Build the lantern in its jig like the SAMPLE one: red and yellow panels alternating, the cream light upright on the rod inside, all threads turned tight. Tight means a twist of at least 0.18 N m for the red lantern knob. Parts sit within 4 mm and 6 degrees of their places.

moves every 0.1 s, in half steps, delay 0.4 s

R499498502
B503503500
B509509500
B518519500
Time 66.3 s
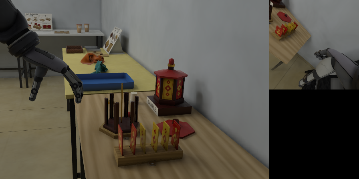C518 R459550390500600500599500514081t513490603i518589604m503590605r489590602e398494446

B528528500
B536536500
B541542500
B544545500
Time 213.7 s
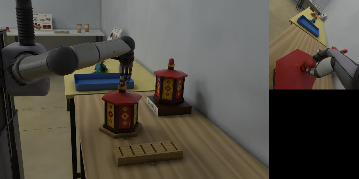C518 R489582530491600501513500599022t512522604i518557605m504556605r490550602e447542447

R497500501501642498500
R497500501499650497500e498400636
R499500502500658496500
R499500504500662496500
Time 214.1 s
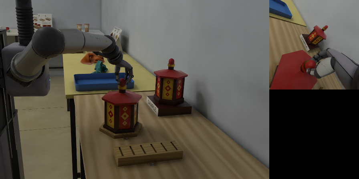C518 R489582530496600508583499556022t510522604i517556605m504556605r490550602e438527448

R499500504500664496500e524464667
R498502506497664497500
R498502506496660499500t503512497i500492498m500498499e537512640
R498500506497618501500t501505499i500497499m500499500
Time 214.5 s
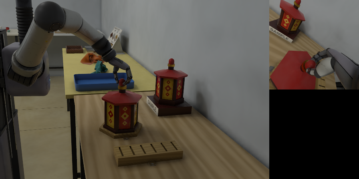C518 R489582530502600509599499483022t512522605i517556605m504556605r490550602e436510466

R498500506497564501500t500499500i500501500m500501500r500501500
R499500504499488504500t501498500i500502500m500502500r500502500
R499500502498426506500t501497500i500503500m500503500r500504500e488492448
R499500502498382506500t501496500i500504500m500504500r500505500
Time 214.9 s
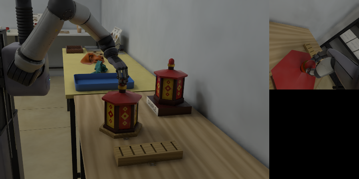C518 R489582530509599505560498420022t512521605i517556605m504555605r490550602e439506490

R500498500496360505500t501494500i500507500m500508500r500512500e481500381
R499498502494352504500t501496500
R499498504494350504500i500503500m500504500r500509500
R499498504492350503500i500501500r500504500e489552359
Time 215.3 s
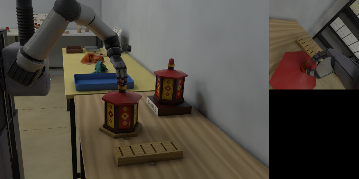C518 R490582530509600501539498408027t511518605i518558605m503558605r490552602e440507494

R499498504493350502500
R499498504494352500500
R499498502494356498500e506588395
R499498504495360496500e516596412
